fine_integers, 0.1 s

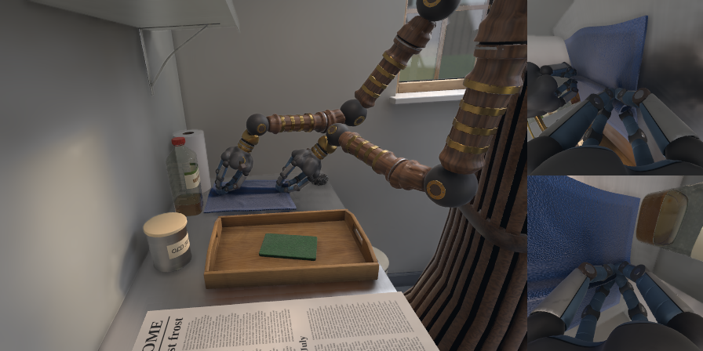R 805 -62 32, 51 19 -84, 81 -45 39, 2, tips 0 -10 178, 10 -1 181, -1 11 179, -16 4 178. L 580 -114 32, 72 8 -69, -41 -76 -51, 4, tips 0 10 180, 8 0 182, -2 -14 181, -14 -5 179. Camera 403 911 504, 22 -90 -38, -98 -21 -6
80503,-6208,3234,24328,15829,8416,169,0,-999,17838,1023,-143,18073,-138,1130,17933,-1606,363,17811,57982,-11380,3190,-24667,8670,-10069,390,0,996,17950,829,20,18230,-234,-1354,18110,-1389,-547,17921

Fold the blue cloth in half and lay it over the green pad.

80412,-6244,4038,24326,15829,8408,0,0,1676,16009,-2957,3,14745,42,-2850,14792,2053,27,15077,57857,-11519,4012,-24674,8660,-10067,0,0,-1921,15886,-3675,34,14669,-26,2815,14834,2499,3,14875
